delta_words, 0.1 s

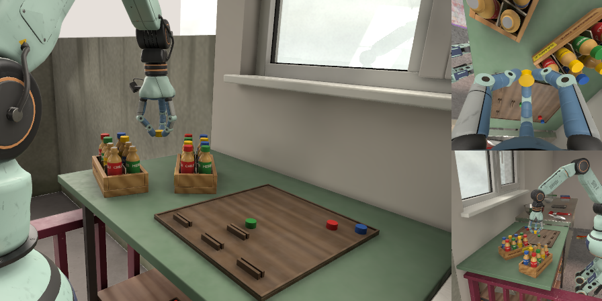R -171 198 912, 6 100 2, 89 -6 45, 20, tips 0 -18 146, 15 9 146, -16 9 146. Base. Camera 382, 1 26 97, 100 -6 0

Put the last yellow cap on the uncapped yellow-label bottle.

R left 50 up 9 away 14 cw 1 tipleft 1 close 15t500512495i484491492m514492493 B500500500
